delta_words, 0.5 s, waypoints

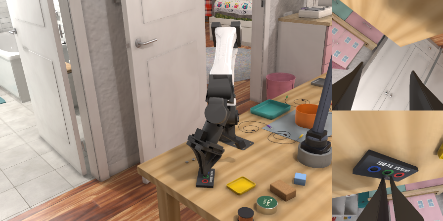R 74 596 882, -45 82 -34, 60 -1 -80, 9. L 430 518 532, -67 54 -50, 73 39 -56, 75. Camera 623, -3 40 91, 100 7 0

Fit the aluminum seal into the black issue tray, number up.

R right 2 down 1 near 2 ccw 1 close 3
